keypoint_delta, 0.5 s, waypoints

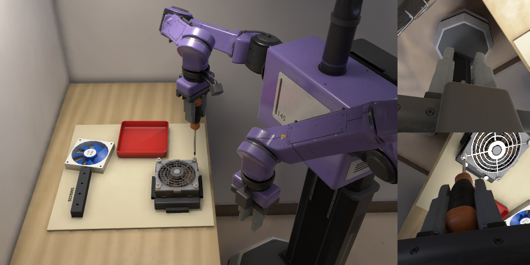R 5 705 926, 0 100 1, -70 1 -72, 30. L 133 765 619, 0 100 0, -68 0 74, 27. Camera 948, 1 64 77, 100 -2 0

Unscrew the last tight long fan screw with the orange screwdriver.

R440470441505500468495500526 L500500500500500500500500500
